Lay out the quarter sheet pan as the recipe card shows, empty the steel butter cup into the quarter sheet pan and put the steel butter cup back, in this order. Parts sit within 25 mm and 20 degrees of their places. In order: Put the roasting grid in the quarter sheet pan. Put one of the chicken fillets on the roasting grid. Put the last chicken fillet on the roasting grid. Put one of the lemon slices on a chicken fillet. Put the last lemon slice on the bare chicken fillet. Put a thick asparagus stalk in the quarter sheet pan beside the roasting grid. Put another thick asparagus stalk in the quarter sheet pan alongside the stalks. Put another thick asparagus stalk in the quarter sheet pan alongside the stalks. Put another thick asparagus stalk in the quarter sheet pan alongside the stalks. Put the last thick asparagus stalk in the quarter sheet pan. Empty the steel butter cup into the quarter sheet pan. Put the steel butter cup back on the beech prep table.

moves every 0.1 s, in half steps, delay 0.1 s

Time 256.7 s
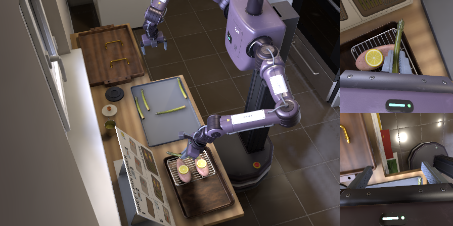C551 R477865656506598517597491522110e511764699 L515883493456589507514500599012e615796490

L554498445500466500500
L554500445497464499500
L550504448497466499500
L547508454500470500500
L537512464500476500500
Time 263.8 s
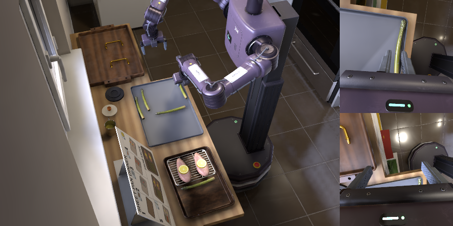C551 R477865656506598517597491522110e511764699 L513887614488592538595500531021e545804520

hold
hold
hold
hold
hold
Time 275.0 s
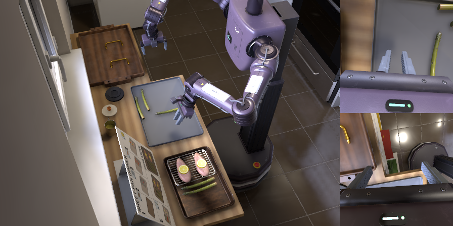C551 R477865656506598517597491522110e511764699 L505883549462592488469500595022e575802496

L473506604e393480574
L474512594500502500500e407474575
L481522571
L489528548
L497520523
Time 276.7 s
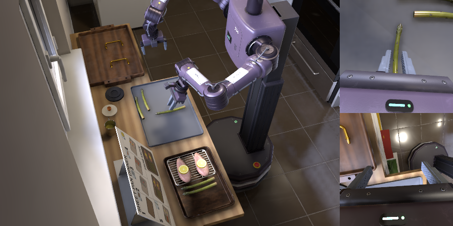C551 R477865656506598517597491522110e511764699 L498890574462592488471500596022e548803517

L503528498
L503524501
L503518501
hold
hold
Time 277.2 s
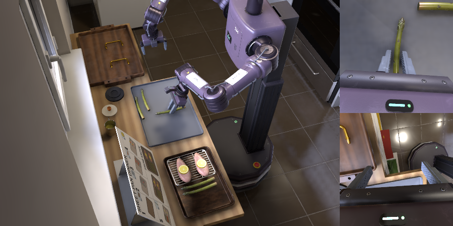C551 R477865656506598517597491522110e511764699 L498898574462592488471500596022e548807517

hold
L502498499500500500486
L502500499
hold
hold
hold
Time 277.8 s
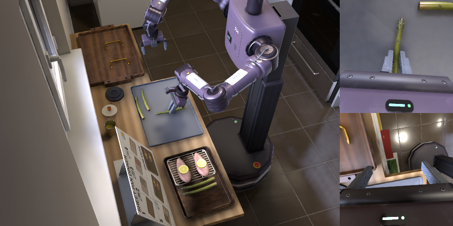C551 R477865656506598517597491522110e511764699 L498898574462592488471500596012e549807517

hold
L503498501500500500496
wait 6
L503478498
L503454494
L509438476
L518436452
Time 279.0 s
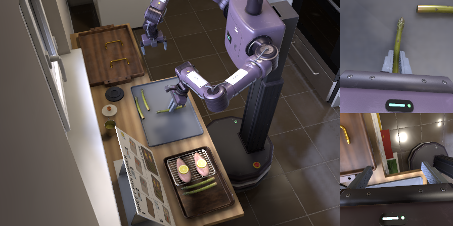C551 R477865656506598517597491522110e511764699 L499895574462592488471500596012e549805516

L524454426
L531478406e577476434
L533494398500498500500
L533498398
L531500399
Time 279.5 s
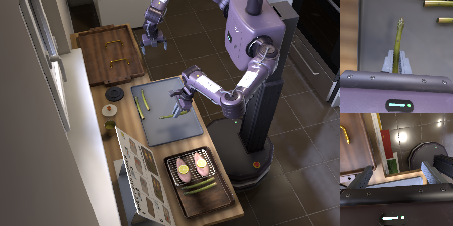C551 R477865656506598517597491522110e511764699 L505883553462592488470500595012e567797500

L532498400
L532498400500498500500
L532500400
L532500400
L532498400
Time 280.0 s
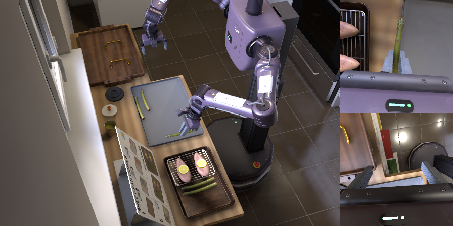C551 R477865656506598517597491522110e511764699 L512883527462592488469500595012e596796490

L531498399498498501500
L531498399
L532498400
L533498402
L532498400500498500500
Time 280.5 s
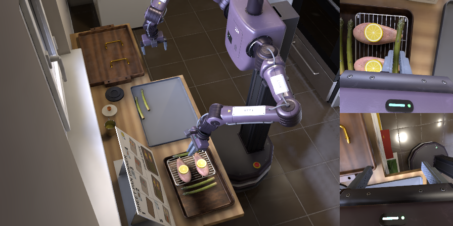C551 R477865656506598517597491522110e511764699 L522883496462592487469500595012e618795490

L530498401
L531498403
L533498402
L531500406498498501500
L527506415
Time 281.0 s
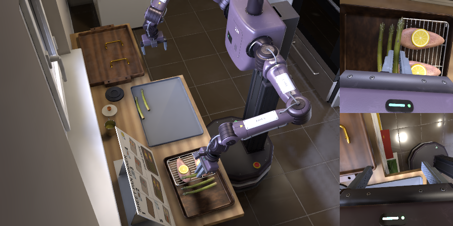C551 R477865656506598517597491522110e511764699 L530883468462592487468500595012e626794492

L521512437
L514516460
L508510482
hold
hold
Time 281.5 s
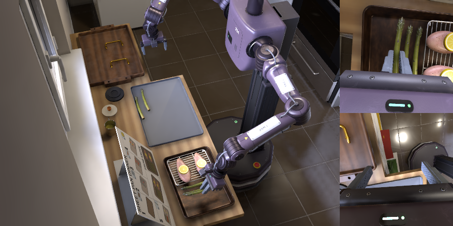C551 R477865655506598517597491522110e511764699 L535887452462592486467500594012e625794491

hold
hold
hold
L500498504
hold
hold
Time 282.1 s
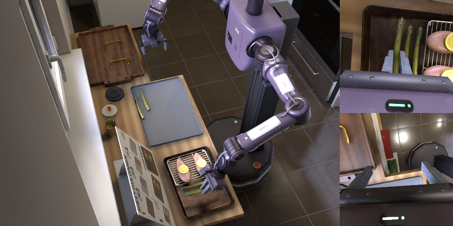C551 R477865656506598517597491522110e511764699 L535887452462592486467501594012e625794491

hold
L501512502
L499528503502498499500
L499536503
L501536502
L503530501498500501500
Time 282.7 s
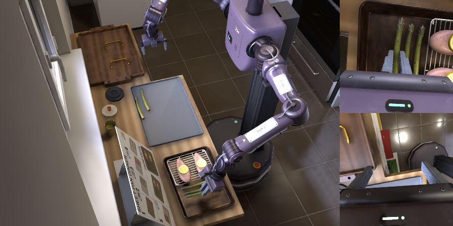C551 R477865656506598517597491522110e511764699 L535892452463592487466500594012e622795491

L502520503498500501510
L502510503500500500505
hold
hold
hold
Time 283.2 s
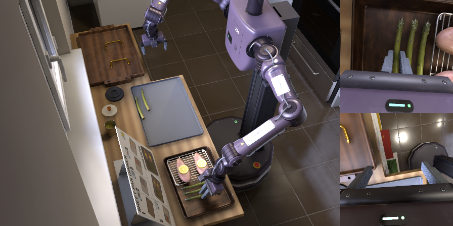C551 R477865656506598517597491522110e511764699 L535898452463592487466500594021e620796490

hold
hold
hold
L500474504
L498450508498504501505
L488434528499514503500
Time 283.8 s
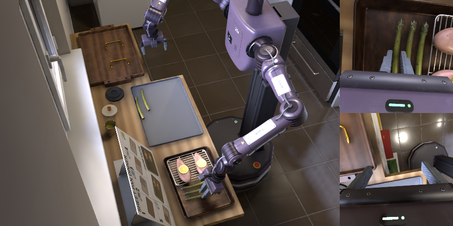C551 R477865655506598517597491522110e511764699 L534894453463592487467500594017e621796491

L476434554501524502500
L462454578500530500500
L452480593498532501500
L447494600499530503500
L448498602501530502500
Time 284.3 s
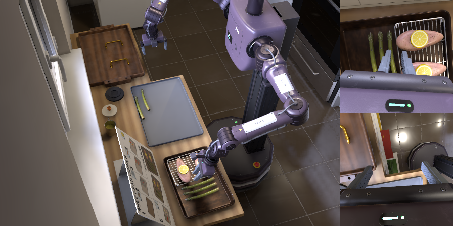C551 R477865656506598517597491522110e511764699 L525883471459591496491501600022e623794491

L449498604501532502500
L451498603501532502500
L451498603500532500500
L450496601501530502500e436504493
L450498601501530502500
